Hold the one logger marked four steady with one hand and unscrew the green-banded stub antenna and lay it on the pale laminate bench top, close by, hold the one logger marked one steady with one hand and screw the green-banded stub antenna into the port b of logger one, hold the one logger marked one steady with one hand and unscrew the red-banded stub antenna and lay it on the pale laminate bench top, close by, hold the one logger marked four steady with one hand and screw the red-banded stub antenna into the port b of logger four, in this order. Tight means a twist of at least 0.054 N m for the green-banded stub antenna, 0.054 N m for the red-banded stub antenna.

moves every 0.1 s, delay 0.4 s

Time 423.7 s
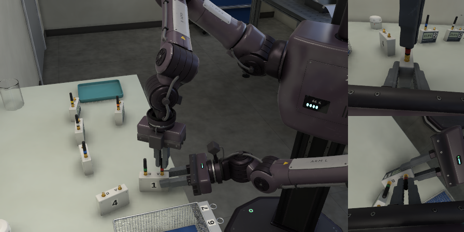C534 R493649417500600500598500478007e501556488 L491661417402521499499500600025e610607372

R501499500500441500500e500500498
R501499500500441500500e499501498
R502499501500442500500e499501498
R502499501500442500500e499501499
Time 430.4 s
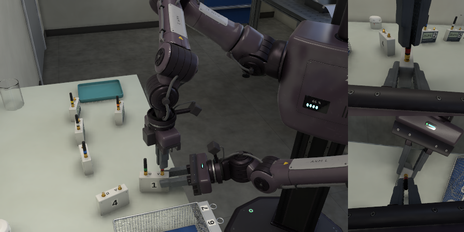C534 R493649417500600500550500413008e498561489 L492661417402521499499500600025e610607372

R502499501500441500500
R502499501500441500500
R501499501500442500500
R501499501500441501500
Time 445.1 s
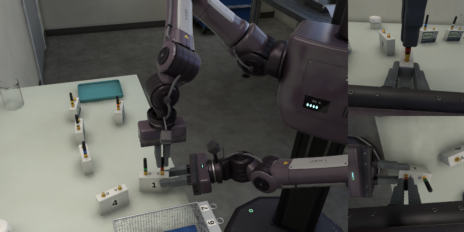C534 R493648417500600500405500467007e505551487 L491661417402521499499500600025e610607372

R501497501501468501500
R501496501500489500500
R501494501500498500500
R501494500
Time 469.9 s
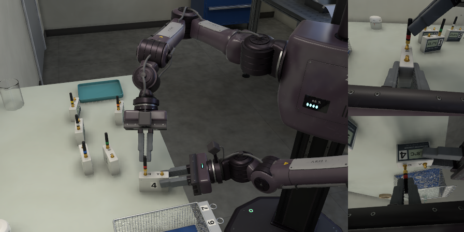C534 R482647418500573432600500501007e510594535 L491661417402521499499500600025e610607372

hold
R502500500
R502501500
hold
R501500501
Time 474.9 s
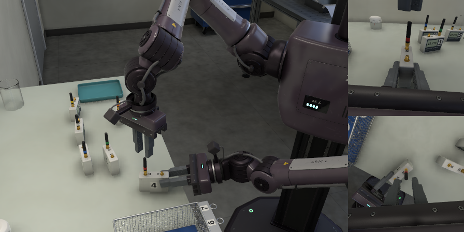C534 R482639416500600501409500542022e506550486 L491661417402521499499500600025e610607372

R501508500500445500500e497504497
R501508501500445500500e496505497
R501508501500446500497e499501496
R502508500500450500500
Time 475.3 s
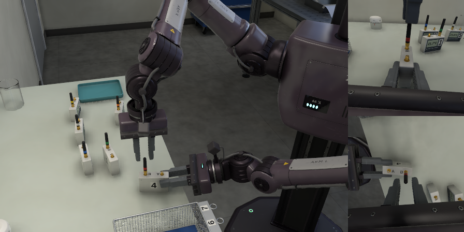C534 R482643416500600501409500459022e505551486 L491661417402521499499500600025e610607372

R502505500500461500497
R501503501500475500497
R501501501500488500500
hold
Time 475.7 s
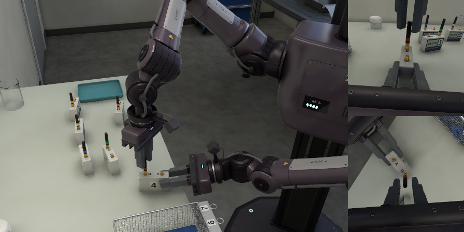C534 R482648416500600500467500406022e505551485 L491661417402521499499500600025e610607372

hold
hold
hold
hold
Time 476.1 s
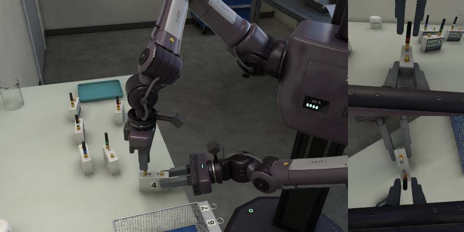C534 R482649416500600500490500401019e506550484 L491661417402521499499500600025e610607372

hold
hold
R502498501
hold
hold
R501499501
R501499502500500500481
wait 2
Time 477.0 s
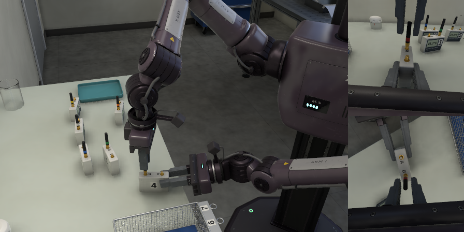C534 R482648416500600500489500401019e506550484 L491661417402521499499500600025e610607372

R502499500
hold
hold
hold
hold
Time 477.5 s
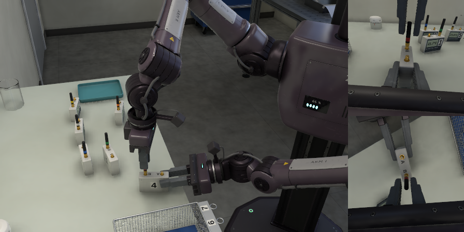C534 R482648417500600500489500401008e506550484 L491661417402521499499500600025e610607372

R502499501500525500500
R502500501500550500500
R501500501500558500500
R501500500500558500500e489514502
R501500500500558501500
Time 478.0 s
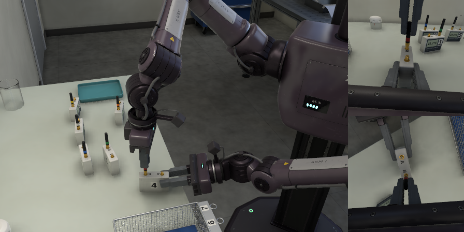C534 R482648417500600500474500403007e505551485 L492661417402521499499500600025e610607372

R501500501500559500500
R501500501499559500500
R501500501500558501500e497504499
R502500501500558501500
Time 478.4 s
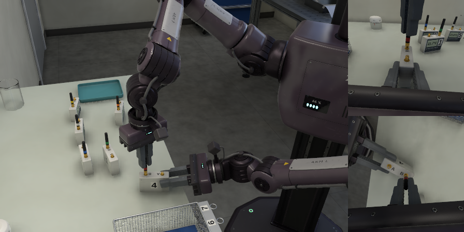C534 R482648417500600500414500449007e502555486 L492661417402521499499500600025e610607372

R502500500500559500500e500500497
R501500500500559500500
R501500500500558500500e499501497
R501500501500558500500e501498497
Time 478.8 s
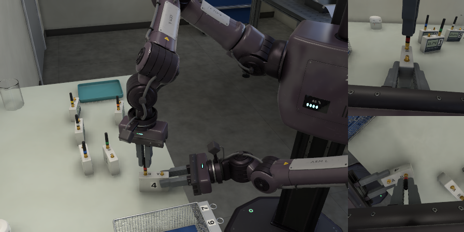C534 R482648417500600500411500546007e499559487 L491661417402521499499500600025e610607372

R501500501500559500500
R501500501500559500500e500500497
R501500501500558500500
R502500501500558501500e500499497
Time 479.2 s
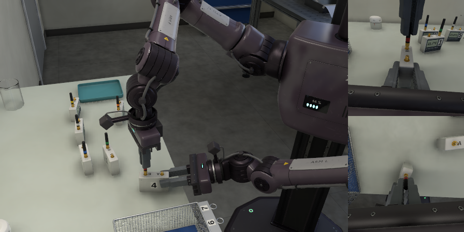C534 R482648417500600500481500598007e499559487 L491661417402521499499500600025e610607372

R501500501500559500500
R501500500500559500500e500500496
R501500501500559500500e502498496
R502500501500558500500e501498497
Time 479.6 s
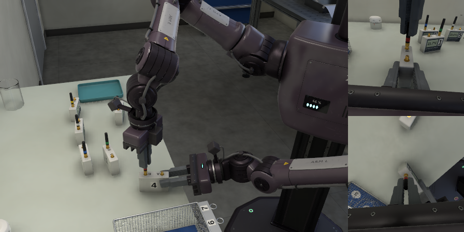C534 R482648417500600500556500583007e499559488 L491661417402521499499500600025e610607372

R502500501500558500500e500499497
R501500501500558500500
R501500501500559500500e500500497
R501500501500559500500
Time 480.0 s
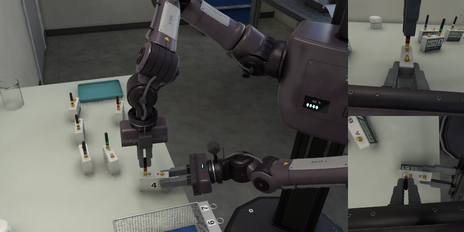C534 R482648417500600500600500507007e499559487 L491661417402521499499500600025e610607372

R502500500500554500514
R501500500500534500511
hold
hold
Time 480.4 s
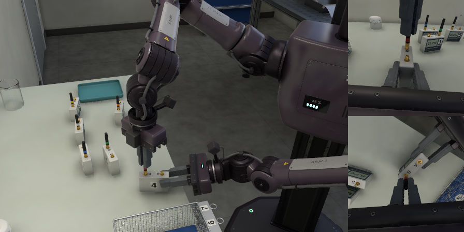C534 R482649417500600500560500420007e499559487 L492661417402521499499500600025e610607372

hold
R502498501
R502498501500496500500
R501498500500475500500
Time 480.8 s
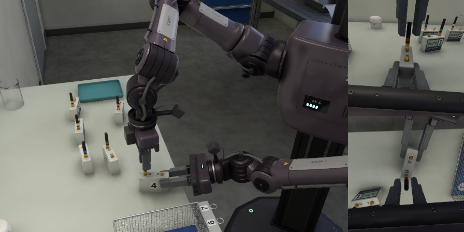C534 R482649417500600500533500406021e498561487 L491661417402521499499500600025e610607372

R501499500500453500500
R502499501500444500500
R502499501500442500500
R501499500500441500500
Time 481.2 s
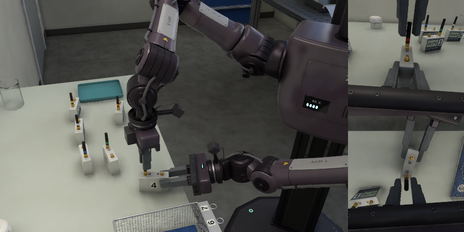C534 R482649417500600500548500412018e499560487 L491661417402521499499500600025e610607372

R501499500500441500500
R501498500500442500500
R502499501500442500500e504495497
R501499501499441500500
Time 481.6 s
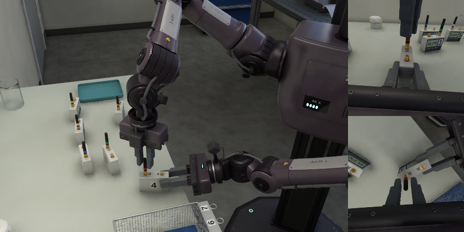C534 R482649417500600500598500481018e501555486 L491661417402521499499500600025e610607372

R501499501500441500500e500500498
R501498500500441501500e498502497
R501500500500442500500e498501497
R501499501500442500500e498502498
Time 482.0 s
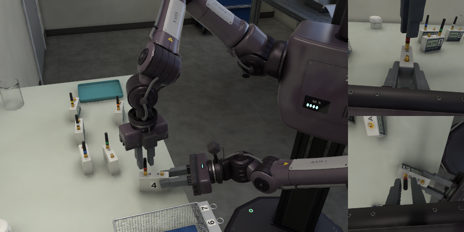C534 R482649417500600500576500565018e504552485 L491661417402521499499500600025e610607372

R502499501500441500500e500500497
R502499500500441501500e500500497
R501498500500441501500e501499497
R501499501500442500500e499502498
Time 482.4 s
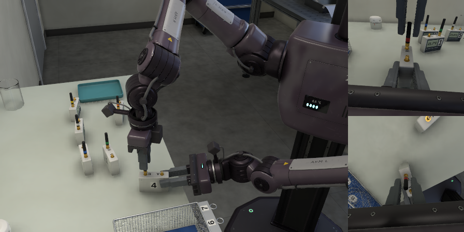C534 R482649417500600500508500600018e504552485 L491661417402521499499500600025e610607372

R501499501500442500500e499502498
R501499501500442500500e498502497
R501498500500441500500e500499496
R501499500500441500500e500500497
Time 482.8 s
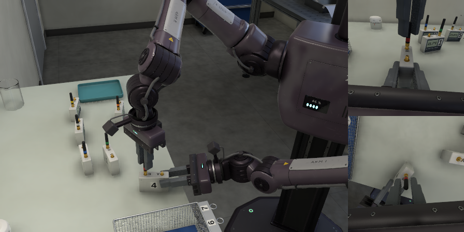C534 R482649417500600500419500559018e504552485 L491661417402521499499500600025e610607372

R502499501500442500500e498502498
R502499501500442500500e499501497
R501499500500441500500
R501499500500441500500
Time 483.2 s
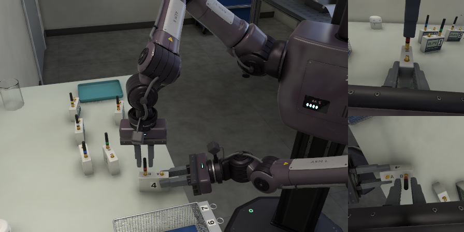C534 R482649417500600500401500485018e504552485 L491661417402521499499500600025e610607372

R502499501500446500482
R502499501500467501500
R501499501500488501500
R501499501500498500500
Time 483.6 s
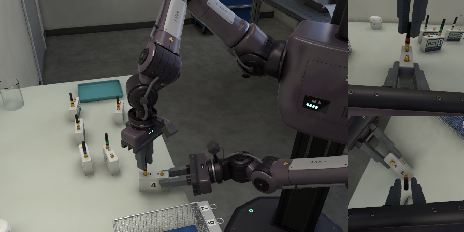C534 R482649417500600500451500413018e504551485 L491661417402521499499500600025e610607372

hold
hold
hold
hold
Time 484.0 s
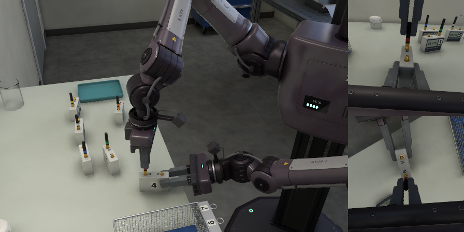C534 R482649417499600500490500400008e508548484 L491661417402521499499500600025e610607372

R501499500500525500500e492509500
R501499500500550500500
R501499501500558500500
R501499501500558500500
R502499501500558500500
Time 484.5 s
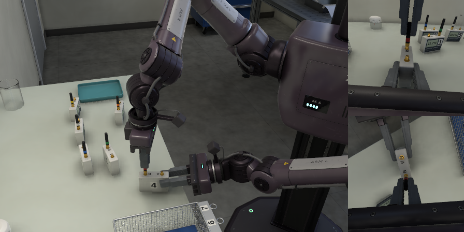C534 R482649417499600500474500403007e506549484 L492661417402521499499500600025e610607372

R501499501499558500500
R501499500499558500500
R501499501500558500500e491513500
R502499501500559500500e494509499
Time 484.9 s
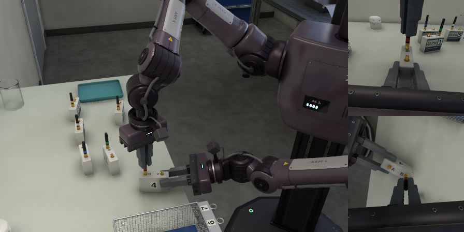C534 R482649417500600500414500449007e503553485 L491661417402521499499500600025e610607372

R502499501500559500500e499502498
R502499501500558500500
R502499500500558500500e500499497
R501499501500558500500
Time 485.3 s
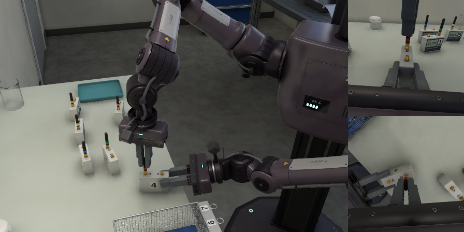C534 R482649417500600500411500546007e499559487 L491661417402521499499500600025e610607372

R502499501500558501500e501499497
R502500501500558500500
R502499500500558500500e500499497
R501499501500559500500
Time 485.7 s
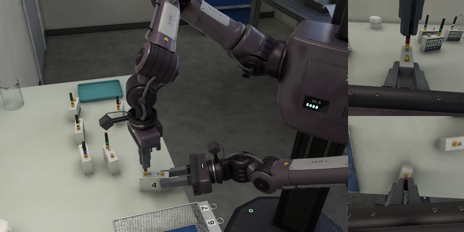C534 R482649417500600500480500598007e499559487 L492661417402521499499500600025e610607372

R502499501500558500500e499501497
R502499501500558500500e502497496
R502499500500558500500
R502499500500558500500e500499496
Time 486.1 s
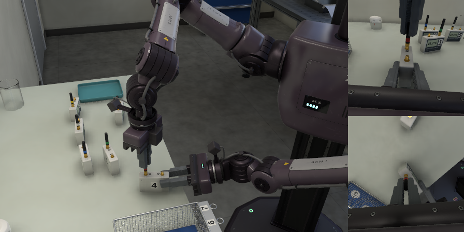C534 R482649417500600500555500584007e499559487 L492661417402521499499500600025e610607372

R501499501500558500500
R501499501500558500500e501499496
R501500501500559500500
R501499500500559500500
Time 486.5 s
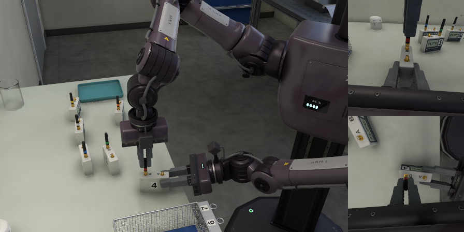C534 R482649417500600500600500510007e499559488 L492661417402521499499500600025e610607372

R501499500500554500514
R501499501500533500511
R501499501500512500500
hold
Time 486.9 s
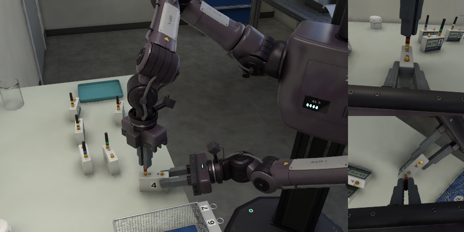C534 R482649417500600500561500421007e498561488 L491661417402521499499500600025e610607372

hold
hold
R502499500500495500500
R502499500500475500500
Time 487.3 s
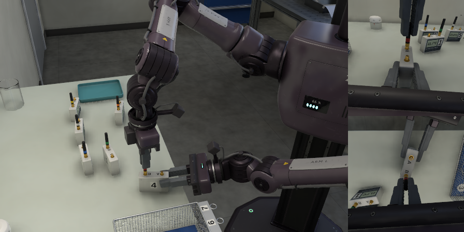C534 R482649417500600500535500406017e498562488 L491661417402521499499500600025e610607372

R501499500500453500500
R501499501500443500500
R502499501500442500500
R502499500500442501500
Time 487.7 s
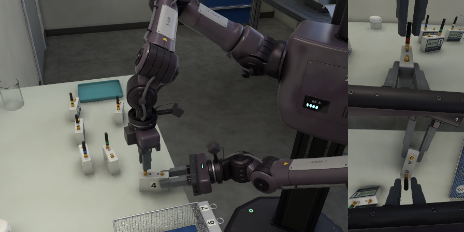C534 R482649417500600500543500410018e498562488 L491661417402521499499500600025e610607372

R502499500500441500500
R501499501500441500500e509486493
R500498501500442500500
R501498501500442500500e503497496
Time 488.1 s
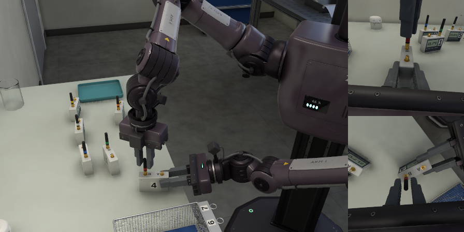C534 R482649417500600500596500473018e500558487 L491661417402521499499500600025e610607372

R502499500500441500500e497504499
R501500501500441500500e498502498
R501499500500442501500e500500497
R502499500500442501500e501499497
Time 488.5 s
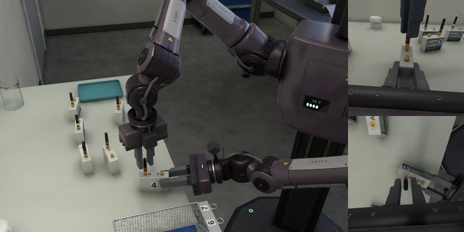C534 R482649417500600500574500567018e504552485 L492661417402521499499500600025e610607372

R502498500500441500500e499501498
R501498501500441500500e499501497
R501499501500442500500e498502498
R501499501500442500500
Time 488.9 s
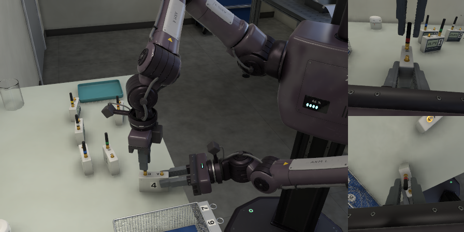C534 R482649417500600500505500600018e503553485 L491661417402521499499500600025e610607372

R501499500500441500500e500500497
R502499500500441500500e498503498
R501500501500442500500e498502498
R501499501500442500500e500500497
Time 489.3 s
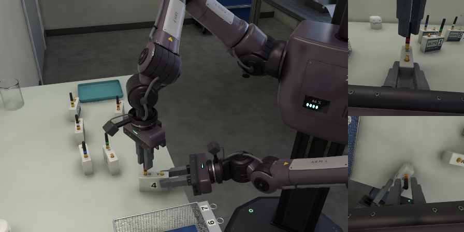C534 R482649417500600500418500557018e504552485 L491661417402521499499500600025e610607372

R501499501500441500500e500500497
R501499500500441500500e499502498
R501499500500442500500e500500497
R501499501500442501500
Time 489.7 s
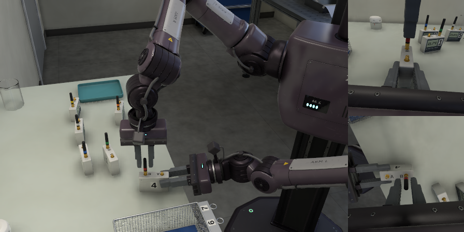C534 R482649417500600500402500482018e503553485 L491661417402521499499500600025e610607372

R502498501500446501482
R502499501500466500500
R501499500500488500500
hold
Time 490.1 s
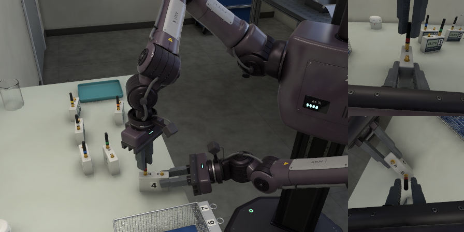C534 R482649417499600500463500407018e505551485 L491661417402521499499500600025e610607372

hold
hold
hold
hold
